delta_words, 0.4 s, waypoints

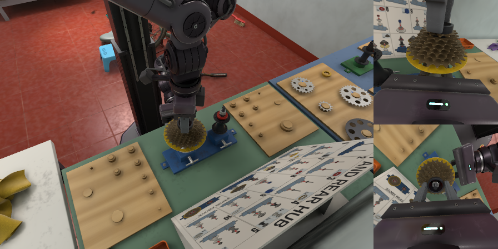R -3 465 366, 0 100 0, 5 0 100, 43. L -3 554 368, 24 21 -95, -97 0 -25, 24. Base. Camera 653, 0 80 61, 100 0 0

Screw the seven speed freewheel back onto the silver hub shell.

R down 2 cw 12 close 10 L left 1 tipaway 1 close 23 B500500500
